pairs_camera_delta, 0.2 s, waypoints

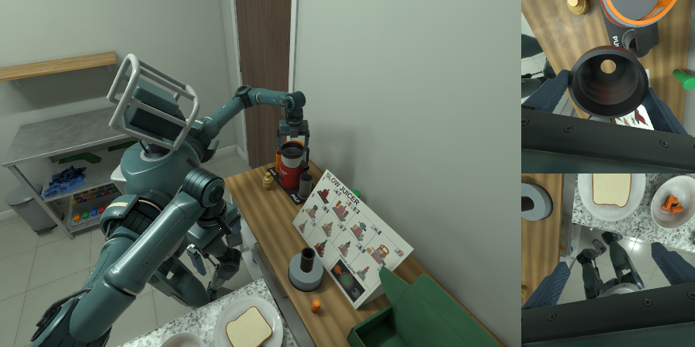R -97 185 613, 4 76 64, -61 53 -59, 110. L 134 -108 1080, 3 77 64, 100 1 -6, 97. Base. Camera 939, -4 -76 -65

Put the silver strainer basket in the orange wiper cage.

R: position x=+0 y=+0 z=+0 | L: position x=+10 y=-63 z=+17 rotation rx=+0.3 ry=-0.1 rz=+0.0 grip=-6 | base forward=+0 left=+0 turn_left=+0.0
